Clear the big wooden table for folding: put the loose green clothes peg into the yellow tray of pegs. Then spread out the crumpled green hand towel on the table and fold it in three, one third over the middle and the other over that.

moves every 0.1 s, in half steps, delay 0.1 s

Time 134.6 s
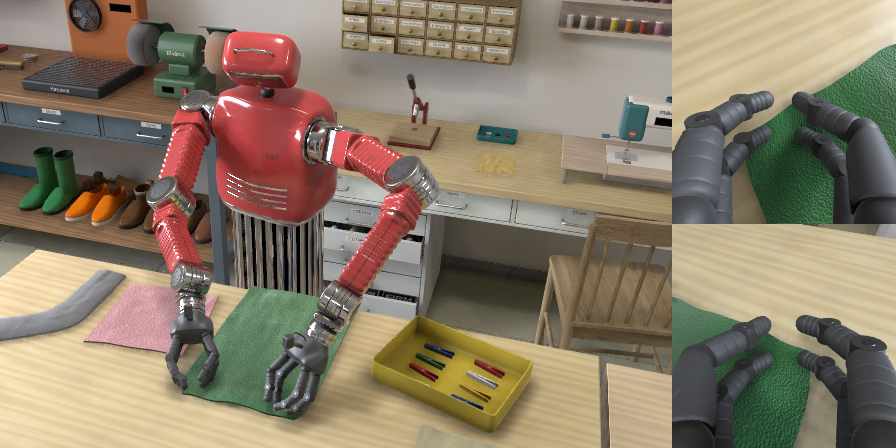C529 R430764551512548413401500486019t518482646i518518646m482519647r482482646e397726679 L475765535449574457436500577013t518513647i518484647m482481647r482518647e545683622

R506504501t500504501i500496501m500494500r500503501 L495504506t500495500i500505500m500507499r500493499
R506504501t500504500i500495500m500494499r500504500 L497504506t500494500i500505500m500507499r500493499
R506504501t500506499i500494499m500493499r500504500 L497502506t500494500i500505500
R506504501t500506499i500494499m500493499r500504500 L497502506t500494500i500505500m500506500r500494500
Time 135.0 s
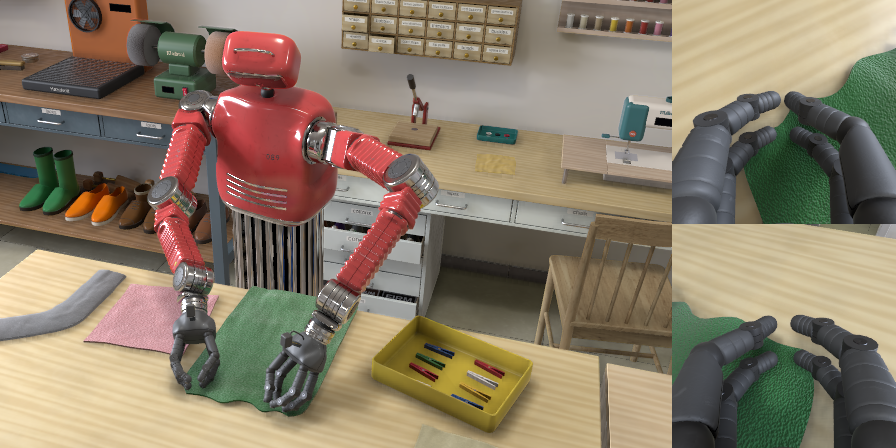C529 R431764551512548413401500486010t518488647i518513647m482516647r482486646e398726679 L475765536449574457436500577001t518506647i518490647m482486647r482513647e545682622

Rt500505500i500495500m500493499r500504500 Li500506500m500505500r500495500
Rt500504500i500496500m500493499r500504500 Lt500496499i500507499m500506500r500494500
Rt500504500i500495500m500493499r500504500 Li500509499m500507499r500493499
Rt500505500i500494500m500493499r500505500 Li500509498m500503499r500492499
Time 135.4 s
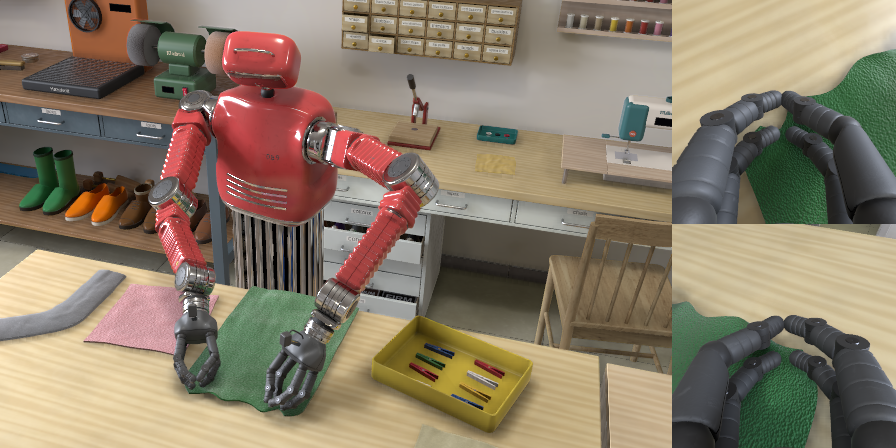C529 R432764551512548413401500486000t518494647i518508647m482512647r482489646e398726679 L474765537449574457436500577000t519504648i518491648m482489648r482509648e545681622

Rt500505500i500493499m500493499r500505500 Lr500491498
Rt500506499m500493499r500506500 L500504502t500492496i500511495m500510496r500491496
Ri500493498m500493499r500506500 Lt500485493i500520490m500519492r500483491
Rt500505498i500493497m500495498r500504498 Lt500479489i500528483m500526486r500476485
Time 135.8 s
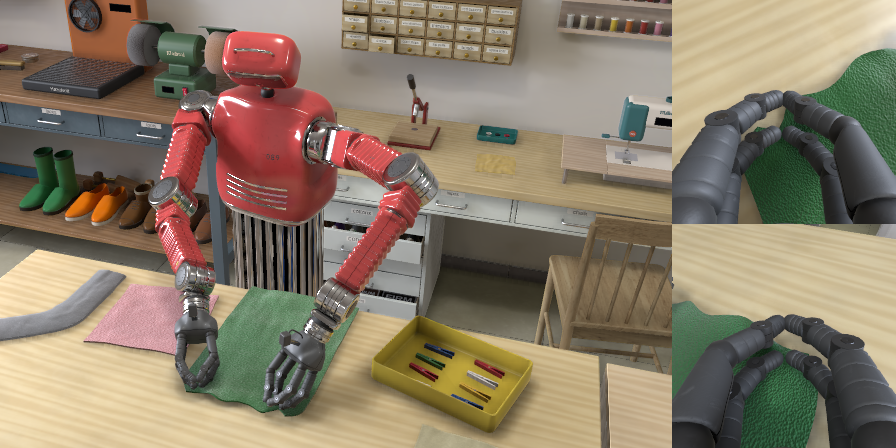C529 R432764551512548413401500486000t518495648i518507649m482509648r482492648e398726679 L474765537449574457436500577000t519504648i518493649m482491647r482506648e545681622

Rt500511495i500484493m500487494r500512494 Lt500478487i500531481m500526485r500473483
Rt500517491i500475487m500478488r500521489
Rt500522488i500468481m500472484r500528484 Lm500525485
R500504502t500522488
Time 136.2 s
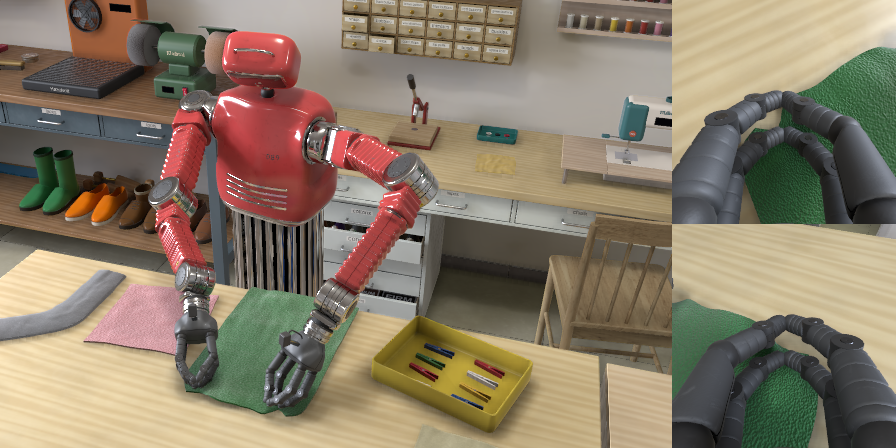C529 R432764551512548413401500486000t518496648i518507649m482505647r482495646e399726679 L474765537449574457436500577000t519503648i518493649m482495646r482505647e545681622

Rt500521488m500474484
Ri500468481
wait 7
R502494504 L504492502
R501482508 L505482507
R503470510e478492499 L505470509r500474484
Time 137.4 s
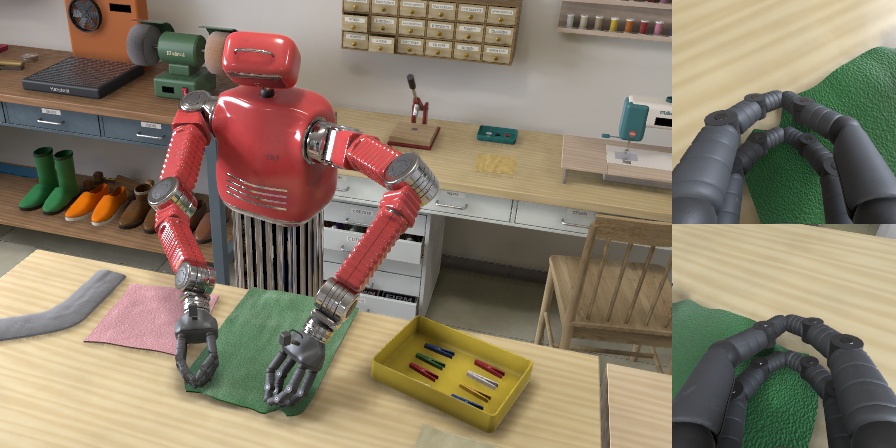C529 R432764551512548413401500486000t518497648i518507649m482505647r482495646e398726679 L474764537449575457436500577000t519503648i518493649m482495646r482505647e545681622

R503462510e478488499 L503464510
R503464510e480492500 L503466510
R501476508 L503476508
R502484504t500498499i500498498m500501500r500499500 L500484504t500502499i500502498m500499501r500500499
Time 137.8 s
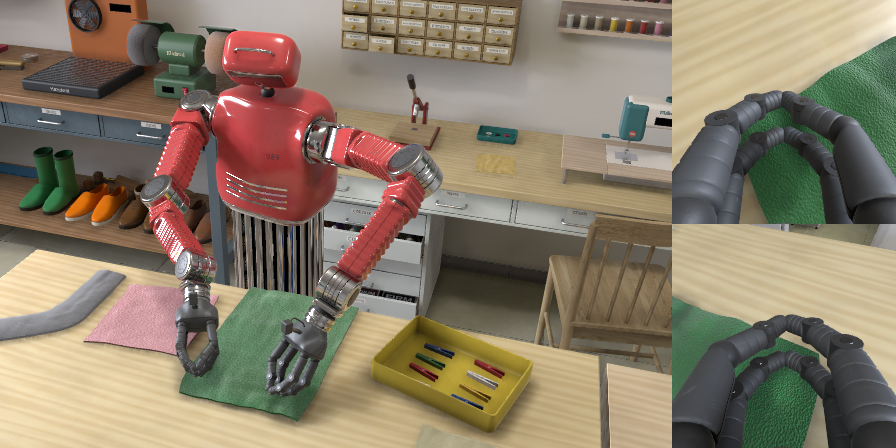C529 R432757553512548413401500486000t518497648i518507649m482505646r482495646e393724680 L475758539449574457436500577000t519503648i518493649m482495646r482505647e547676624

Ri500499498r500498500 Li500501498m500498501r500501500
L502496502t500502499m500498500
Rt500504498i500493497m500494498r500505498 Lt500497498i500506497m500504498r500495498
R502496504t500504498i500493497 L502498504t500496498i500507497m500505497r500494497
R505496511502500500500t500496499i500501498m500502499r500498499 L505498511500498498500t500504499i500499499m500498499r500502499
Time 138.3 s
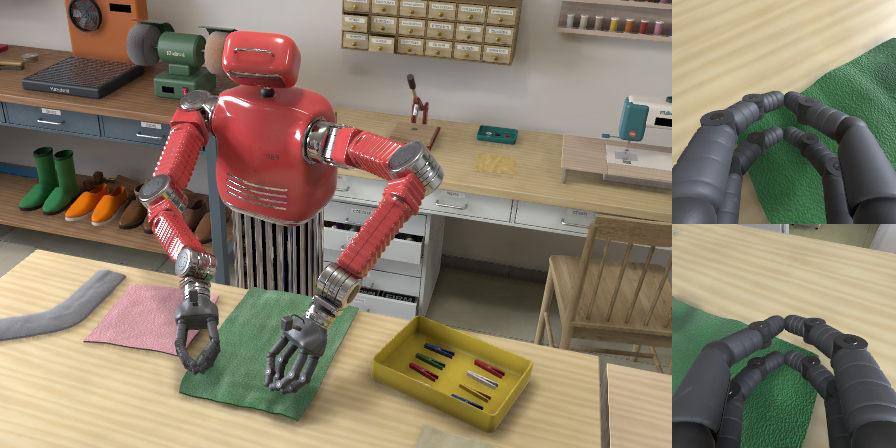C529 R432756553512548413401500486000t518494647i518507647m482506647r482493646e392724680 L475757539449575457436500577000t518506647i518493647m482493647r482506647e548675624

R508498519t500481500i500517500m500517500r500483501 L508498517t500518500i500483500m500483500r500517500
R509498523t500477500i500526500m500527500r500474500 L507496523502498500500t500527500i500473500m500474501r500527500
R509498523502500500500t500478500i500524500m500524500r500477500 L509498523502496500500t500522500i500476500r500524500
R512496521 L509496523m500487500r500514500
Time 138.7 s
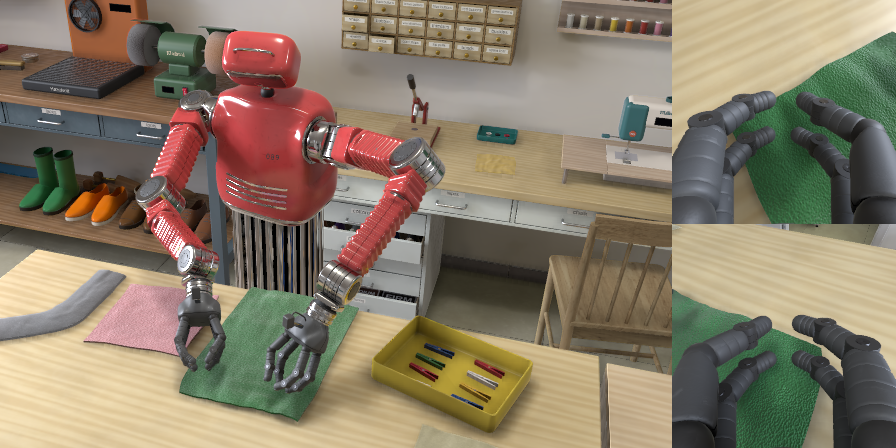C529 R433756556512549414401500486026t518478647i518520647m482520647r482480647e390726681 L476757542450575457435500576027t518523647i518480647m482479647r482520647e549673625

R512496521t500495500i500506500 L507496523500498498500t500503500
R509498523502500500500m500502500 L507498523500498498500i500499500
R509498523 L508498521500498498500t500499500
R510498521502500500500t500501500i500499500m500499500r500501500e485504504 L510498521502498500500
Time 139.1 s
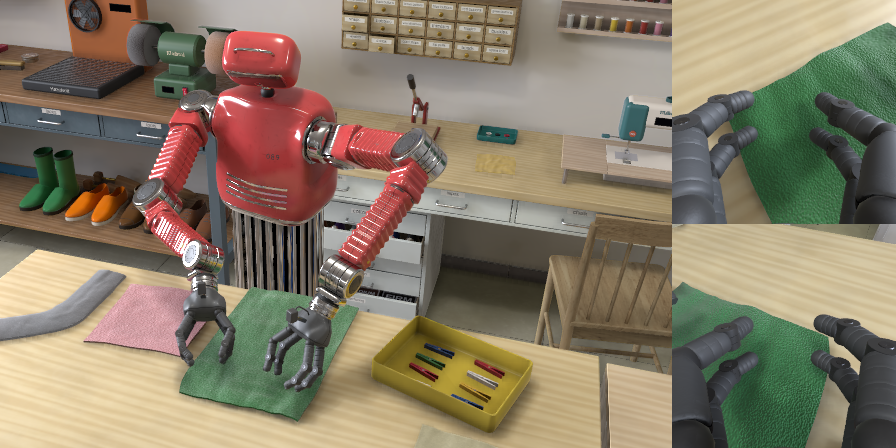C529 R436756561512550414401500486052t518466647i518534647m482534646r482466646e387728682 L478757547451576456433500574052t518534647i518466647m482467647r482533647e549668627

R512498521e487502505 L509498523502496500500
R510498521 L509498523
R509498523502498500500 L507496523500498498500
R509498523 L507498523
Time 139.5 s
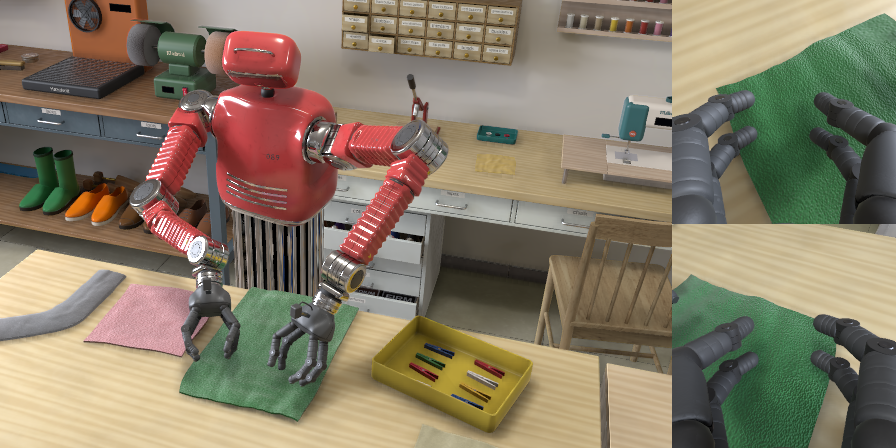C529 R438757565512551415401500486051t518467647i518533647m482533647r482467646e385730683 L480757551452576456432500573051t518533647i518467647m482467647r482533647e549663629

R512496521502500500500 L508498521500498498500
R510498521 L509498523502496498500
R510498521502500500500 L509496523
R509498523 L508498521500498500500
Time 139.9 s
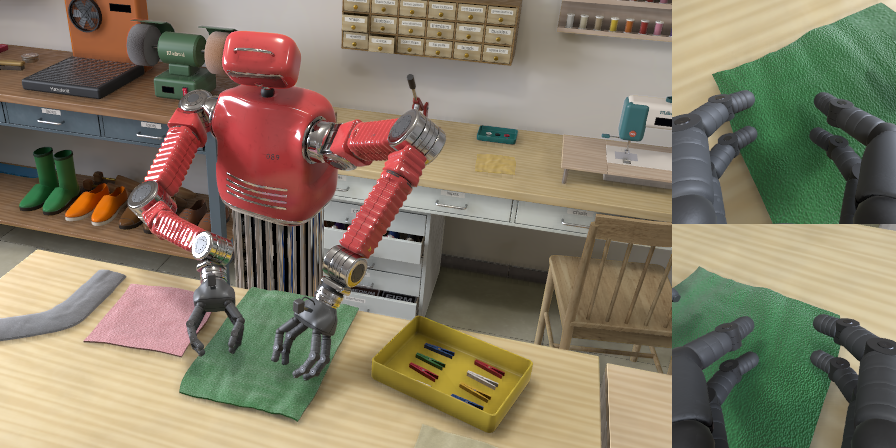C529 R440757570512553416401500486050t518467647i518533647m482533647r482467646e383732685 L482757556455577456430500571051t518533647i518467647m482467647r482533647e547657631

R510496521502500500500 L510498521500498500500
R510498521 L509498523
R509498523502500500500e492502503 L507498523502498498500
R509498523 L508498521502496498500
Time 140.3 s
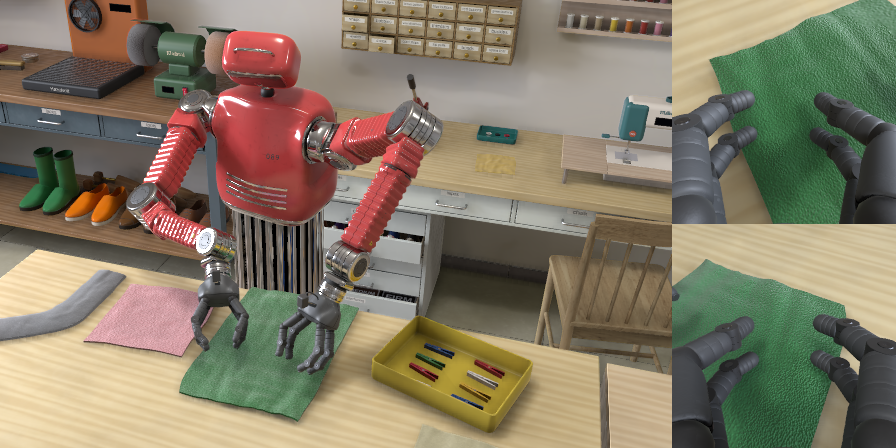C529 R442757574512554416401500486050t518467647i518533647m482533647r482467646e382733686 L483758560455577455429500571051t518533647i518467647m482467647r482533647e546653632

R510496521502498500500 L508496521
R510498521 L509498523500498498500
R510498521502500500500 L510498521500496498500
R509500523 L507498523
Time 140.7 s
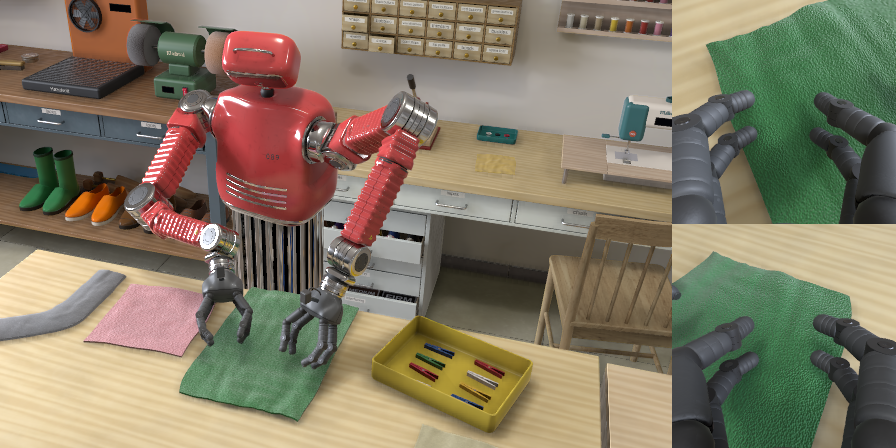C529 R444757579513555417401500485050t518467647i518533647m482533647r482467646e380734687 L485758565457578455428500569051t518533647i518467647m482467647r482533647e542648634

R509498523502500500500 L507498523502498500500
R510500521 L510500521502498500500
R512502519e496502504 L510504521
R508508519502500500500 L506506519500498498500e470486499
